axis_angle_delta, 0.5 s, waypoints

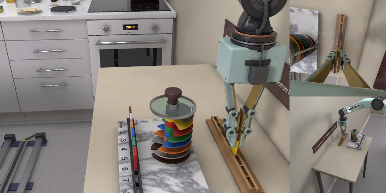R 1026 -189 944, 0 0 -100, 100 4 0, 5. Base. Camera 779 -788 1377, 3 88 -47, 100 -4 0

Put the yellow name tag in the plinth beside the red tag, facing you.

position: -0.9 -0.4 7.5; gripper: 0.0
base: 0.0 0.0 0.0
